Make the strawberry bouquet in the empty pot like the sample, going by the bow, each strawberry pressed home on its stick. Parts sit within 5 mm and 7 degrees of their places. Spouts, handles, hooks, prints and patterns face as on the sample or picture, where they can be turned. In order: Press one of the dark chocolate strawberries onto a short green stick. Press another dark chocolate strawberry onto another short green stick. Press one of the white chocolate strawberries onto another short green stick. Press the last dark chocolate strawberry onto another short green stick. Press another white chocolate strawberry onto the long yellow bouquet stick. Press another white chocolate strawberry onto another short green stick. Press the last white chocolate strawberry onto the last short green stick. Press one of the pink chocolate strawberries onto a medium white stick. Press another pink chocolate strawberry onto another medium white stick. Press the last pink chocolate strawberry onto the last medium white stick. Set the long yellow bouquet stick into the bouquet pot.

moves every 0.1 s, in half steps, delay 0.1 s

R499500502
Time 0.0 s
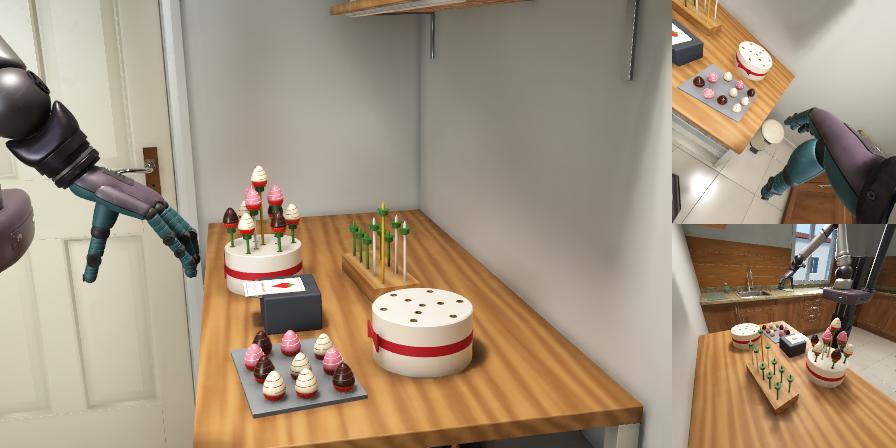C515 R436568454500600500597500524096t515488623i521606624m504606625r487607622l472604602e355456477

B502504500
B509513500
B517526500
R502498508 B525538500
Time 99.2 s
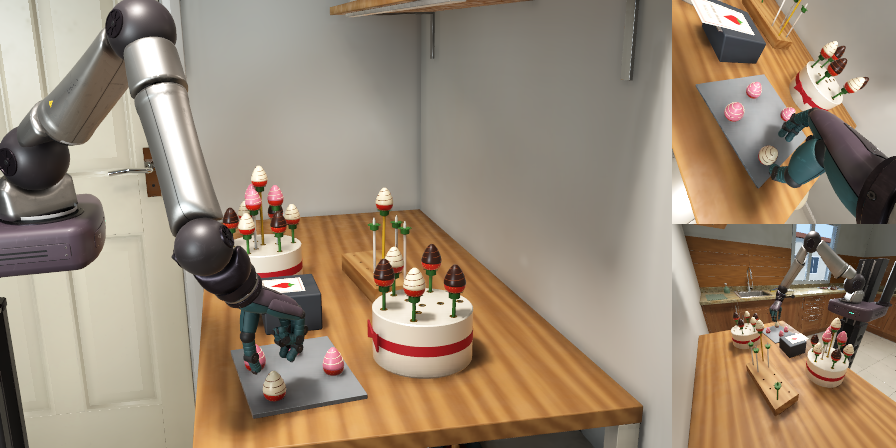C515 R470618494500600500572500569045t515517624i524576625m507577625r490540566l479539559e426497518

R496530502e515522495
R496556502
R496568502
R497556501t500506500i500495500m500494500
R497536501t500512500i500489500m500488500
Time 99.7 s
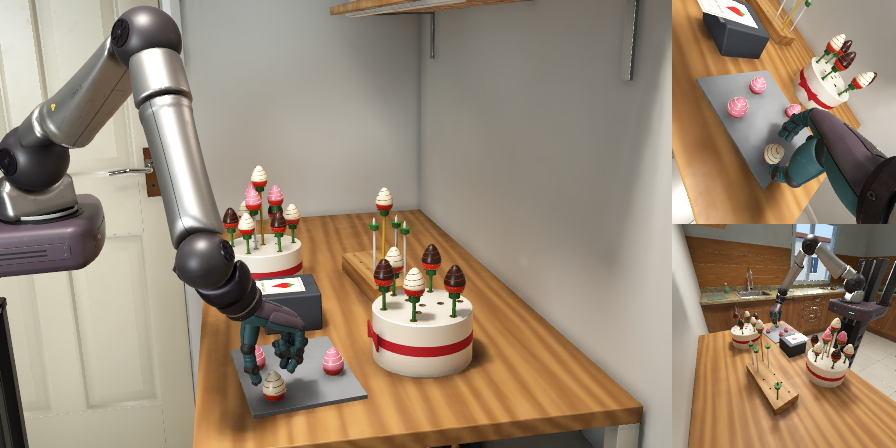C515 R470625494500600500572500569045t515517624i524576625m507577625r490540566l479539559e429502517

R497520501t500512500i500489500m500488500
Rt500501500i500501500m500499500
Rt500504499i500501500m499499499r500500499l500500499
Rt501512497i499498499m499496498r500500497l500500497
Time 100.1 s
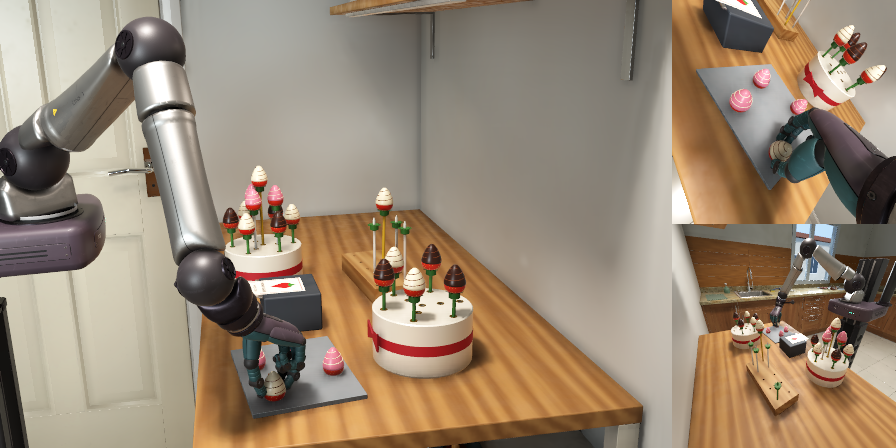C515 R470629494500600500572500569029t515524625i524568625m507568626r490540566l479539559e430505515

Rt501515496i499493498m500493497l501500497
Rr500500497
Rt501515496i500493498m500491497r500500497l501501498
Rt500509498i500496500m500494499l500500498
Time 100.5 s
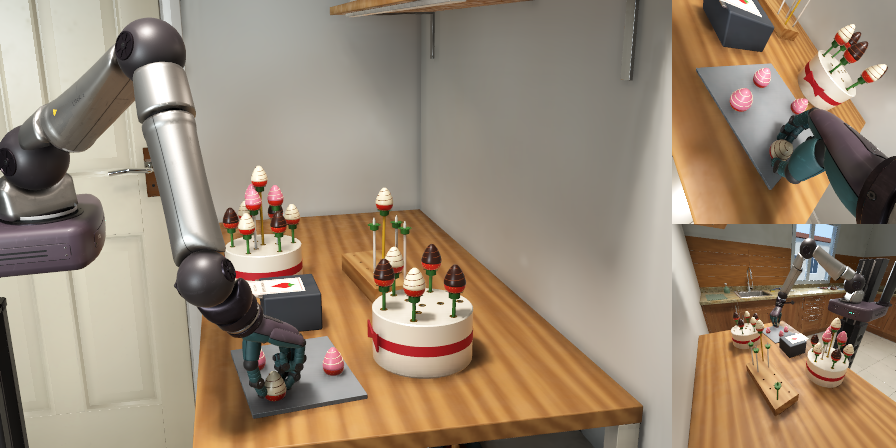C515 R470630494500600500572500569027t515526624i523568624m506568624r490540562l479539556e430505515

Rt500511498i499495500m500493499r500500497l500500498
R497496501t500514497i499494499m500492498r500500497l500500498
R497474501t500515496i499493498m499491497l500501498
R498446506r500501498l500501498
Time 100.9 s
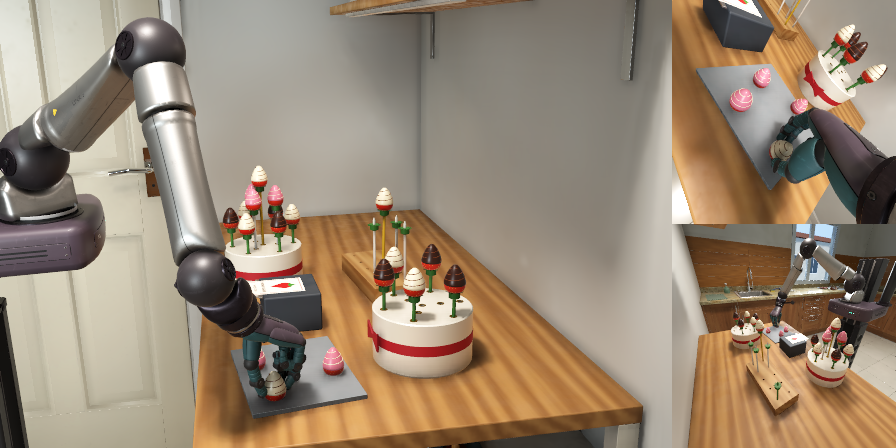C515 R470629494500600500572500569027t515526624i523567625m507568625r490540559l479540554e430505515

R502414525500502500500t500510497i500497499m500494498l500501498
R507396552500506500500r500501499e469418566
R512402587500508500500r499501499l500501499
R518418615500510500500
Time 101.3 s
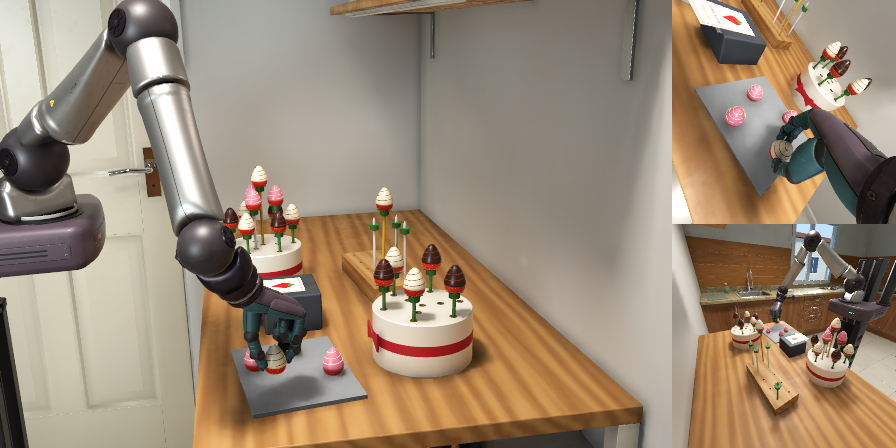C515 R471619497500600500573500568027t515526624i524567625m506568625r491541557l478541551e427497520

R522436634500510500500
R523448644500510500500r500502499
R525456648500510500500
R526464651500510500500e470456583
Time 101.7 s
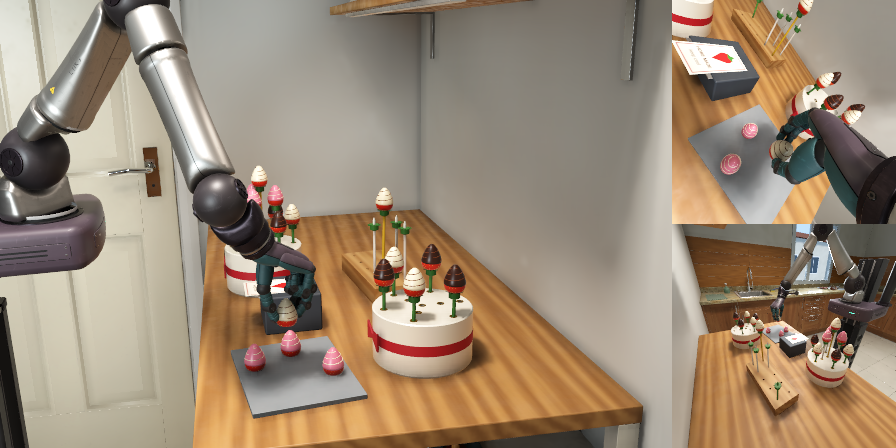C515 R475607518500600500577500564027t515526624i524567625m507568625r490542556l478542551e421485533

R528468650500510500500e473464581
R527472652500510500500
R530474651500510500500
R531476650500510500500
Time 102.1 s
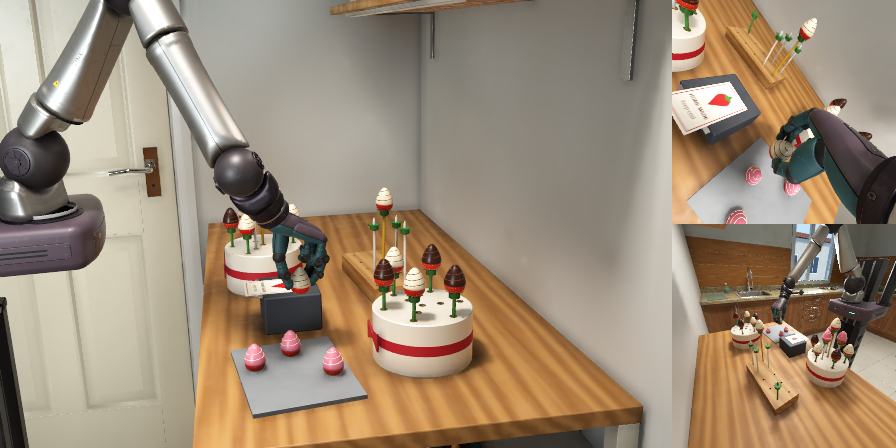C515 R480602541500600500580500560027t515526624i524567625m507568625r490543556l478542551e417479546

R536478650500510500500
R538478649501510498500
R538480649501510498500
R541480649501510498500
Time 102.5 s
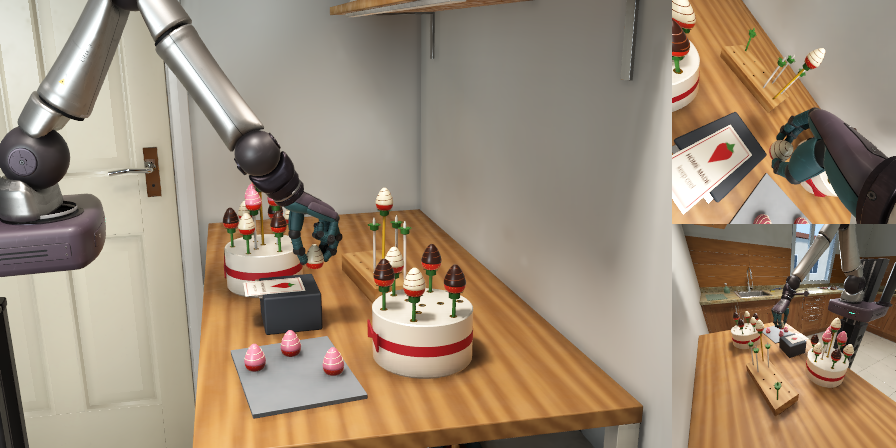C515 R486599564500600499583501555027t515526624i524567625m507568625r490543556l478542551e414476555

R542480647500512500500
R547482648500510500500e500516591
R548484646500510500500e500524605
R549484647501510498500e497532618
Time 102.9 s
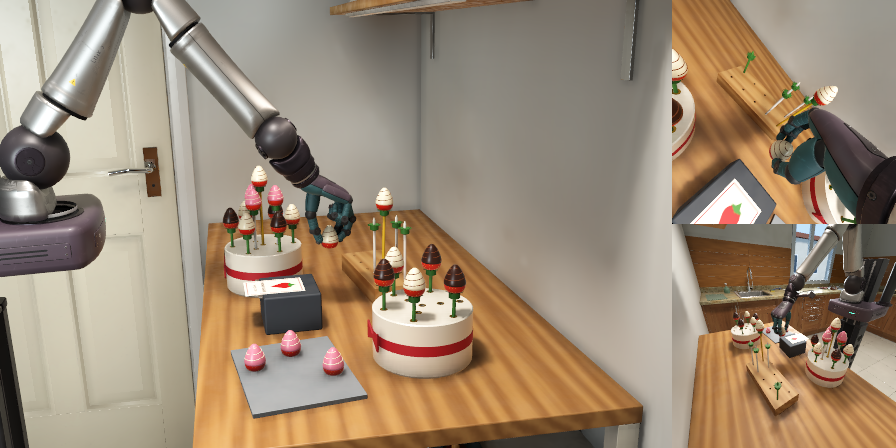C515 R493597587499600499586501550027t515526624i524567625m507568625r490543556l478542551e414477566

R552484647501512498500t501510498i499496499
R552486647501512498500
R555488646501512498500
R556490644501510498500
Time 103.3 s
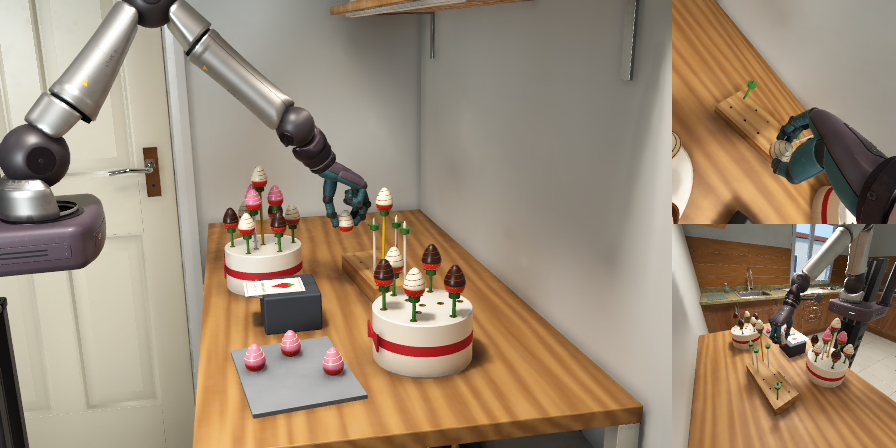C515 R501595610499600500589501545027t515526624i524567625m507568625r490543556l478542551e413483585

R559494644501510498500
R558498641501510498500
R555504632500510500500
R548512617500510500500
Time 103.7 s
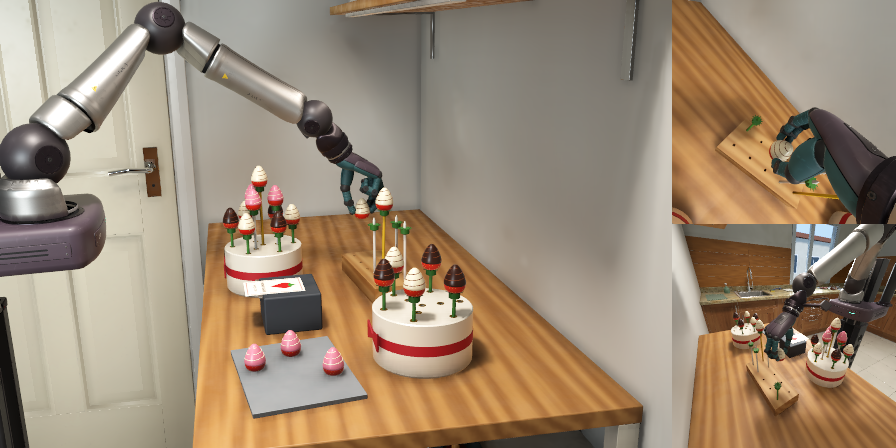C515 R511594632500600500591500541027t515526624i524567625m507568625r490543556l478542551e412495605

R535520590501508498500e506592564
R522524562501506498500t501511498e505572544
R511520534
hold
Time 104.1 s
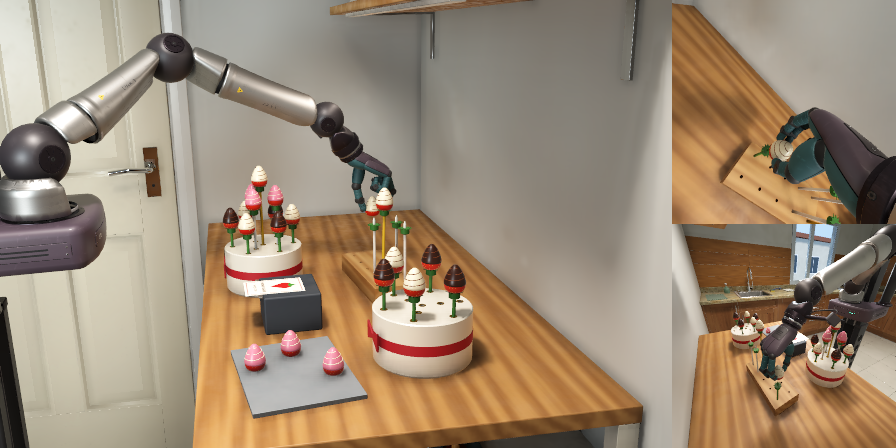C515 R517597645499600500593501537027t515526624i524567625m507568625r490543556l478542551e413510616

hold
hold
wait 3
R499498494
R500498493
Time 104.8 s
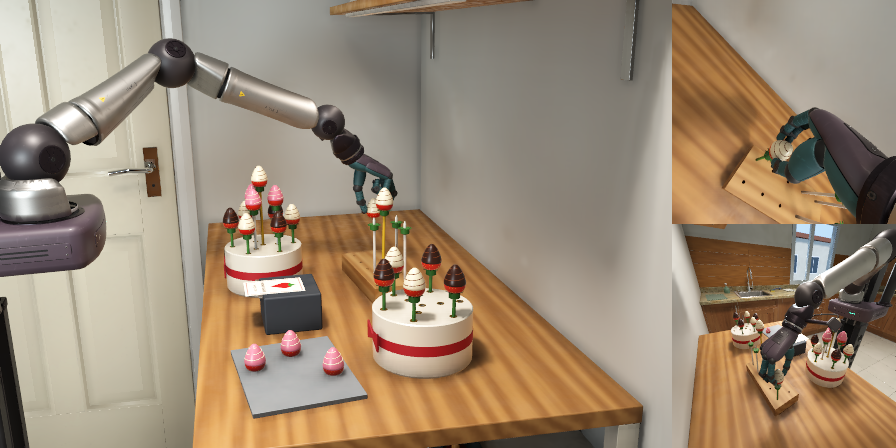C515 R518599648500600500593500536027t515526624i524567625m507568625r490543556l478542551e413512617

hold
hold
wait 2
R498502499
R498510499
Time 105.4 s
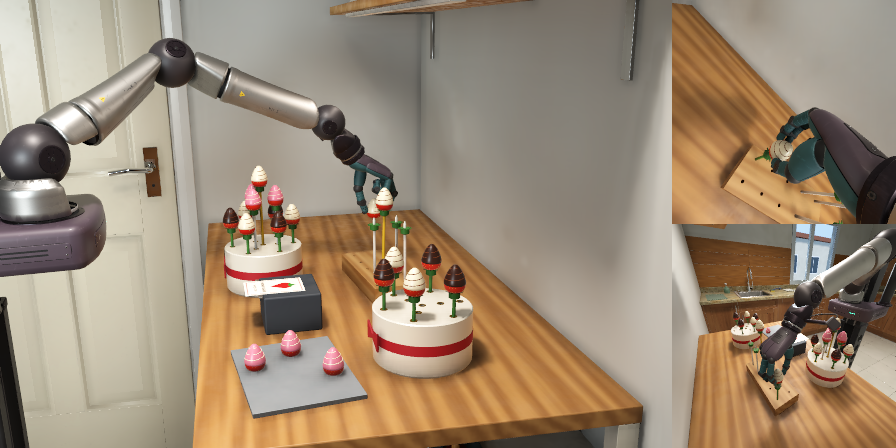C515 R518599647500600500593500536027t515526624i524567625m507568625r490543556l478542551e413512617

R498520499
R498528496
R498532496
R498530496
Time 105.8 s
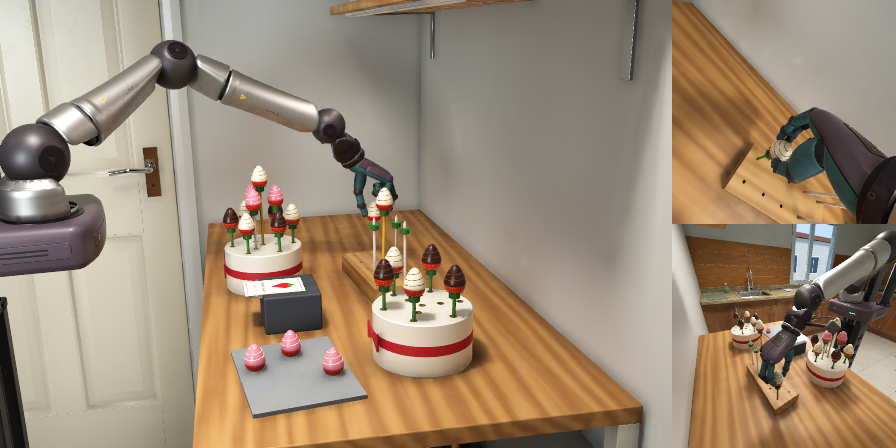C515 R518601647500600500593500536027t515526624i524567625m507568625r490543556l478542551e414514617

R499522497
hold
Rt500513497i499495499m499493498
Rt500515496i499494499m499492498
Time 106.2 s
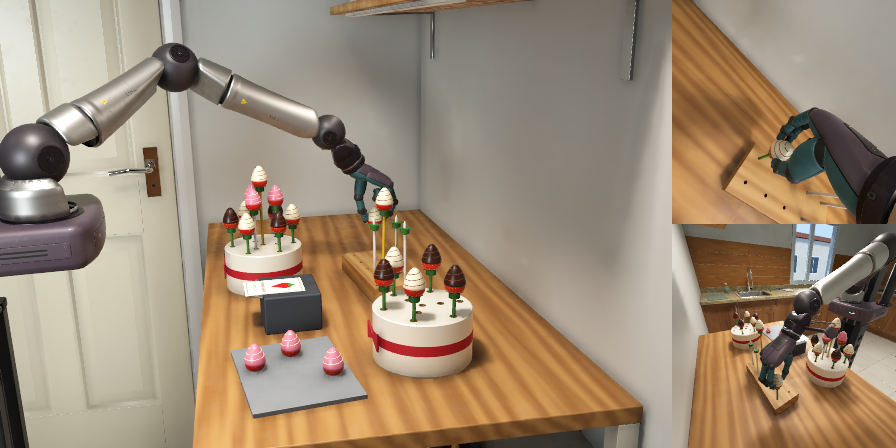C515 R518604647500600500593499536027t515526624i524567625m507568625r490543556l478542551e415515617

Rt501516496
R495510497
R495506497t501515496m500491497
R495486497
R495458497
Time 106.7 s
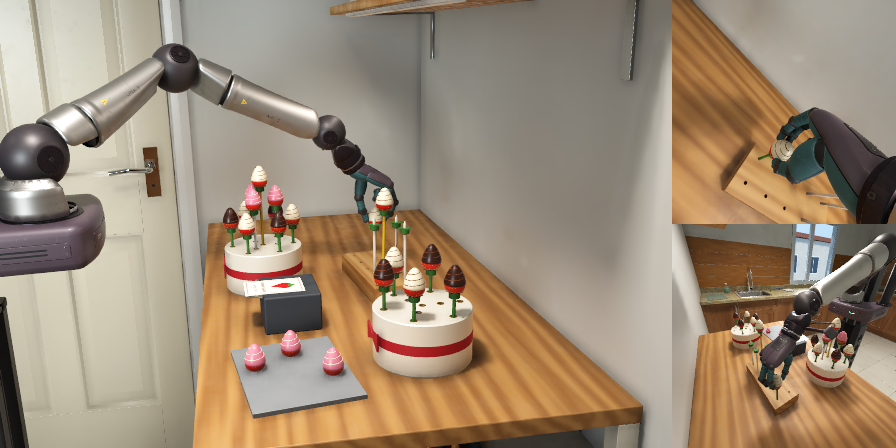C515 R518604647500600500593499536027t515526624i523567625m506568625r490543556l478542551e415515617

R497418498
R499380494t501510498i499496499m500494498
R513370473e488454482
R531380449
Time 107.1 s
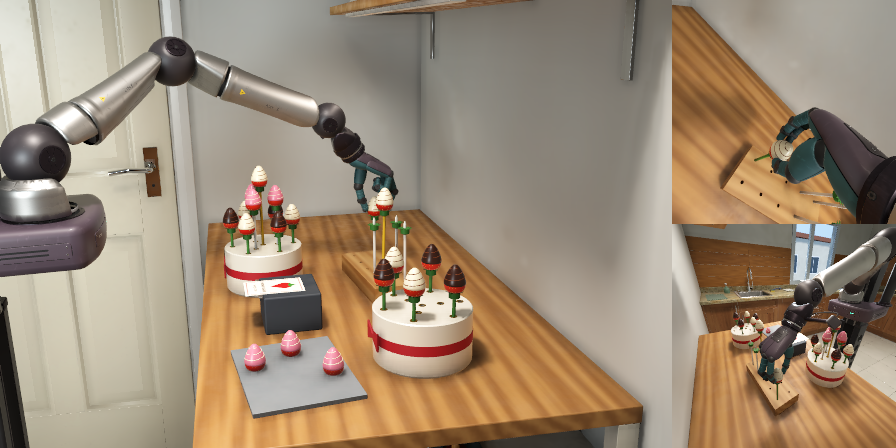C515 R518598647500600500593500536027t515526624i523567625m506568625r490543556l478542551e413510616

R551408419
R564432399
R569454383
R571468377
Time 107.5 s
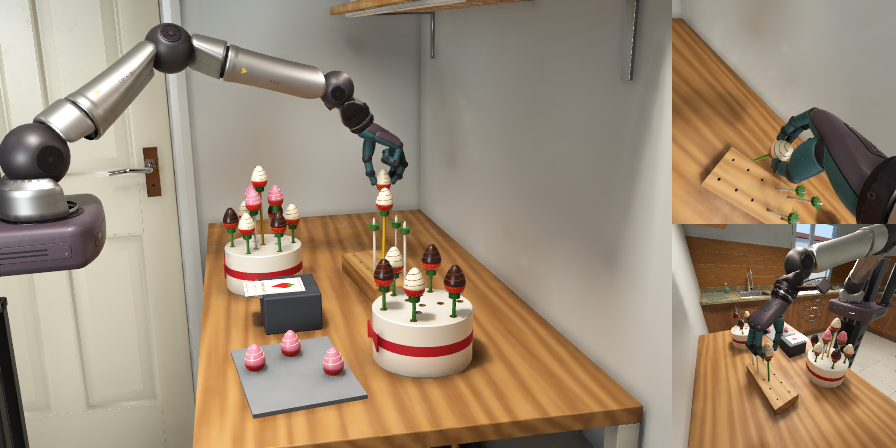C515 R524579638500600500593500536027t515526624i523567625m506568625r490543556l478542551e415505610

R570476371
R567482369e560510434
R563486364
R558490364
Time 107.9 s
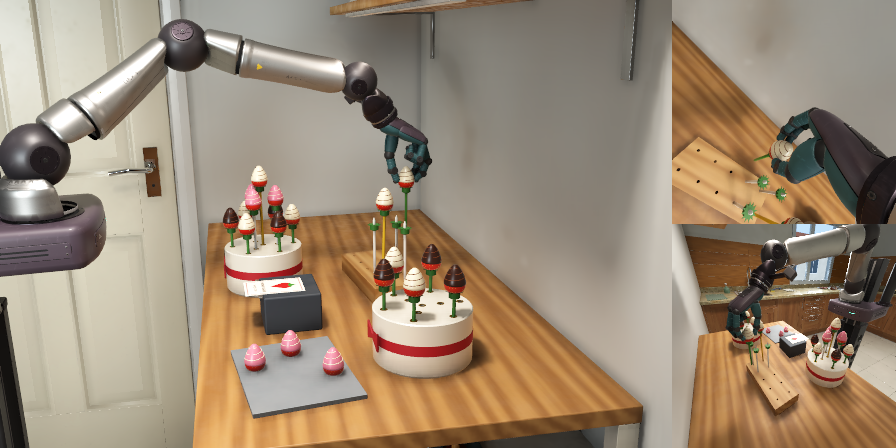C515 R535575619500600500593500536027t515526624i523567625m506568625r490543556l478542551e424504600

R552492359
R545496358
R539498353t499510498
R532500353
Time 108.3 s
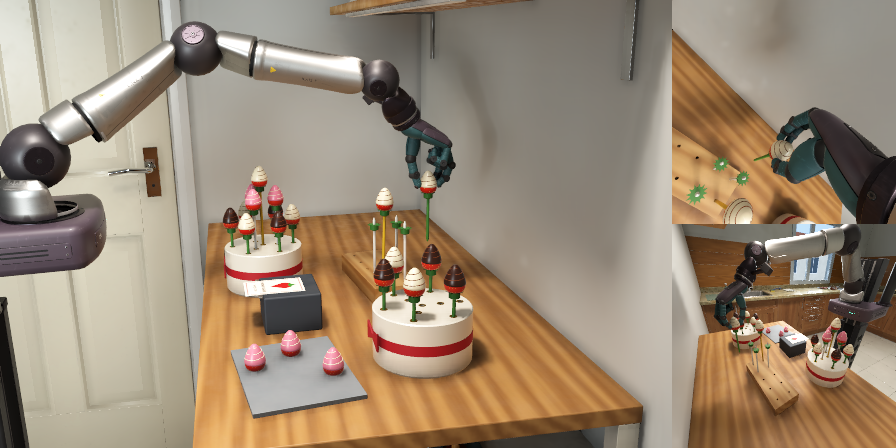C515 R544574598500600500593500536027t515526624i523567625m506568625r490543556l478542551e432505588

R525500352e535512425
R518500352e531512427
R511502352e527512427
R507504351
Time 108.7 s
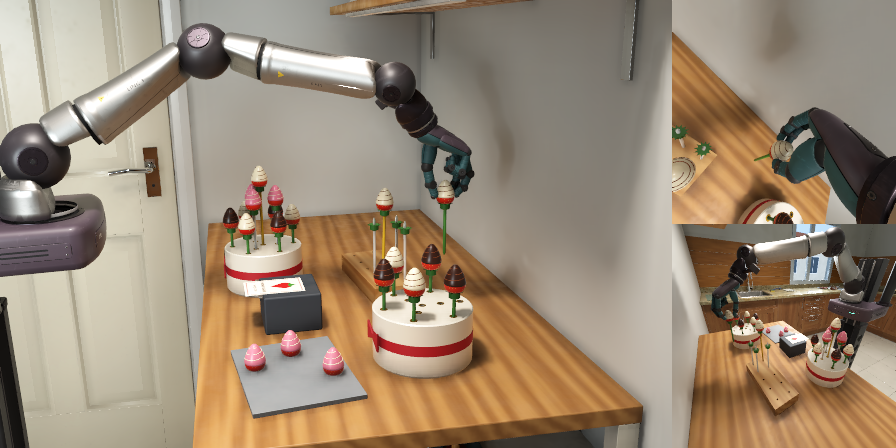C515 R549574575500600500593500536027t514525624i523567625m506568625r490543556l478542551e438506576

R502506351498500499500
R498508353t501511497
R494514362
R493518376
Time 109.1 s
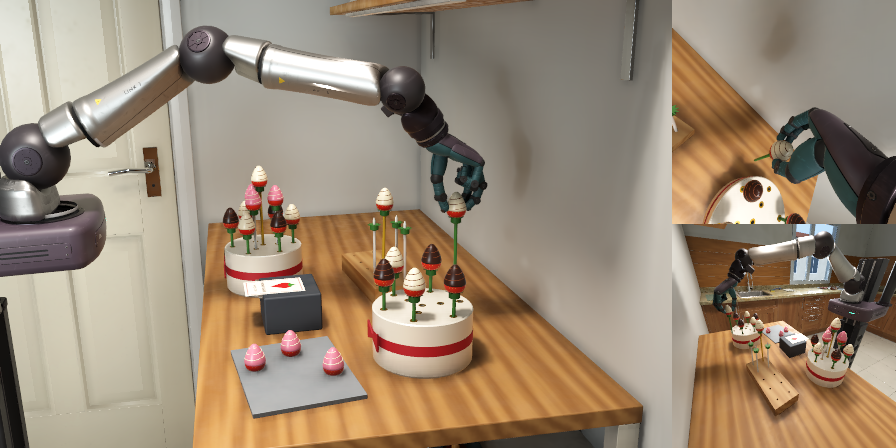C515 R550575552500600499593500536027t514526624i523567625m506568625r490543556l478542551e441508564

R493522405
R494522432
R495518463
hold
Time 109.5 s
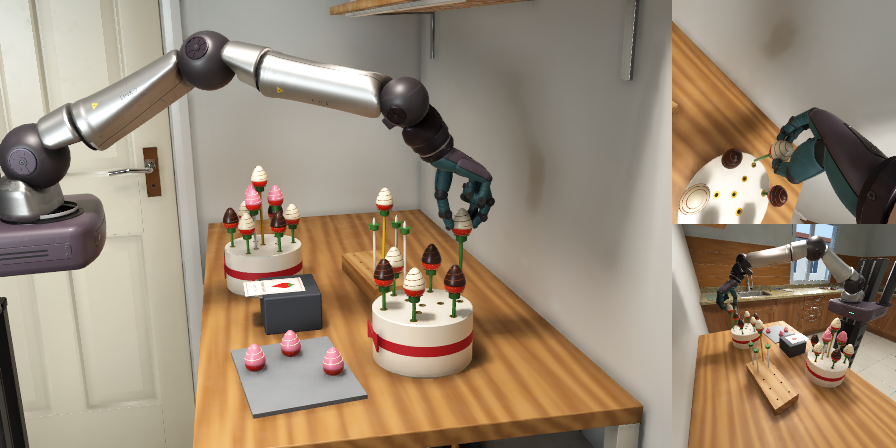C515 R549578536500600499593500536027t514526624i523567625m506568625r490543556l478542551e443510554

R497502493
hold
hold
hold
hold
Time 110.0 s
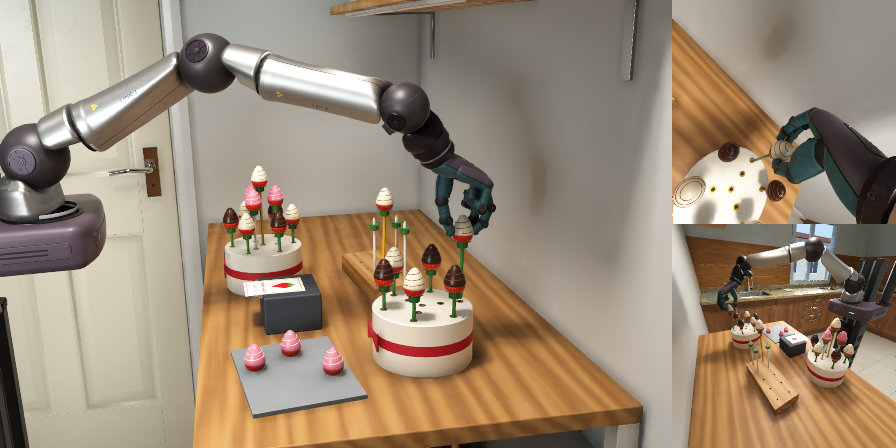C515 R549580533500600499593500536027t514526624i523567625m506568625r490543556l478542551e444511553

hold
R496498502
R495498504
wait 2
R497498501
hold
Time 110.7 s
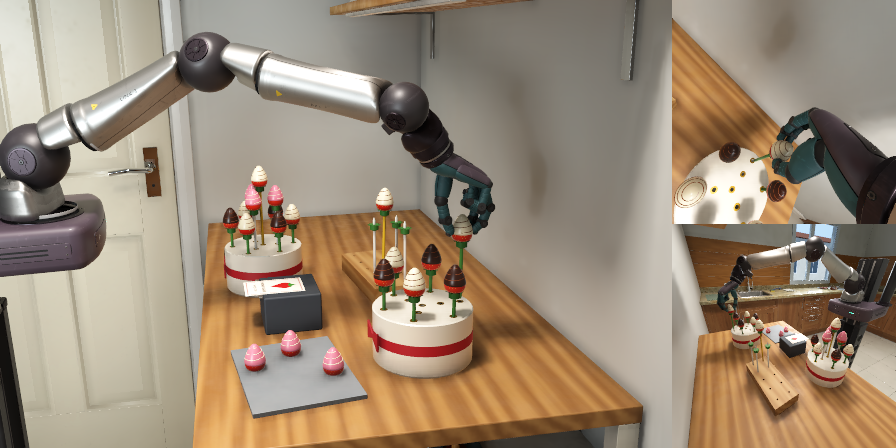C515 R548580534500600499593500536027t514526624i523567625m506568625r490543556l478542551e443510553

hold
R497500501
R498502503
R498506503
R498510503
R497512501t502510498
R497514501
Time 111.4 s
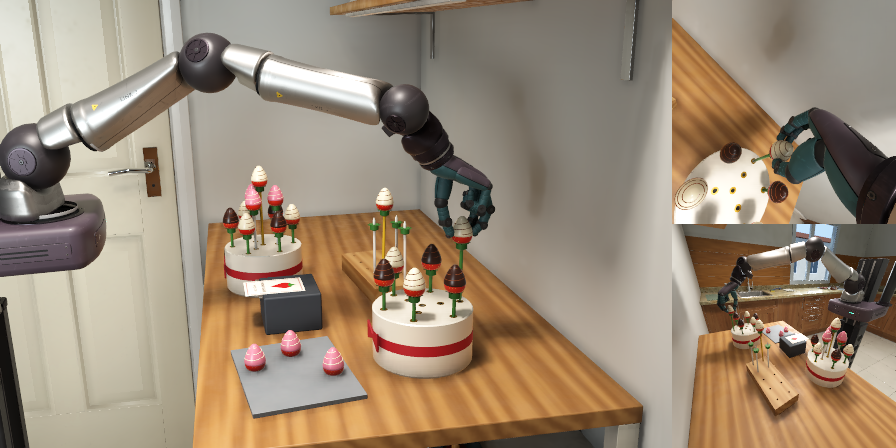C515 R549581534500600499593500536027t514526624i523567625m506568625r490543556l478542551e443511553

R497514501
R497510501
R497506501
Re504508505
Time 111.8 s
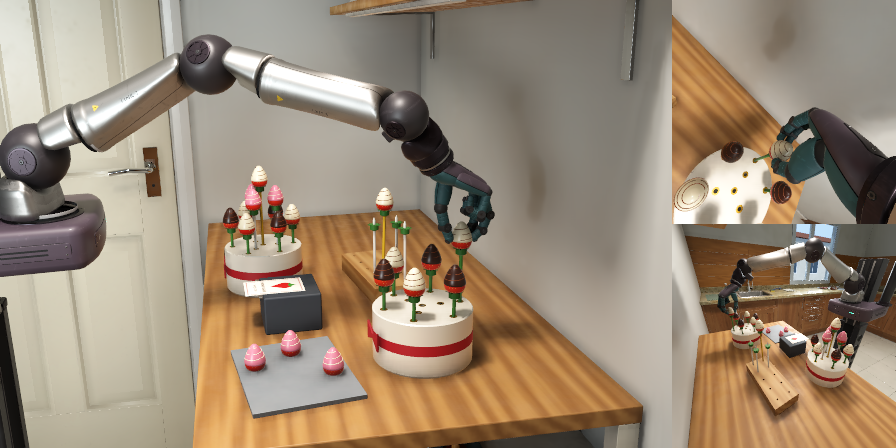C515 R549583534500600499593500536027t515525624i523567625m506568625r490543556l478542551e444511553

hold
hold
hold
R497520498
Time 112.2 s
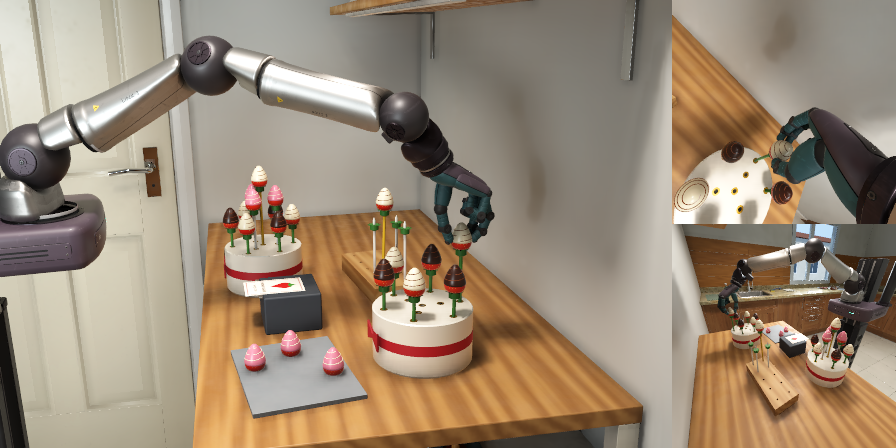C515 R549584535500600499593500536027t515525624i523567625m506568625r490543556l478542551e444512554

R497540498
R497558498
R498560499
R498550499t500511498m500495499
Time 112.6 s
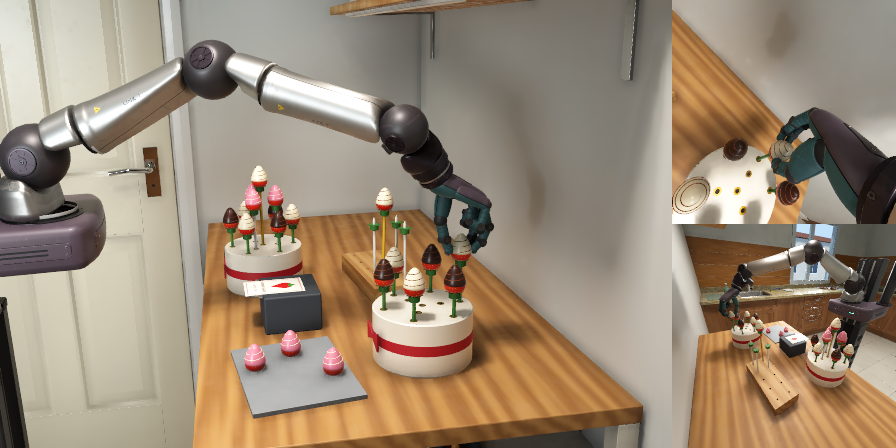C515 R548588534500600499593500536027t515525624i523567625m506568625r490543556l478542551e445513554

R497538501t500508498i500497499m500496499
R496526499t500503500i500499500m500499500
R496516499t500499500i500501500m500501500
Rt500497500i500503500m500503500
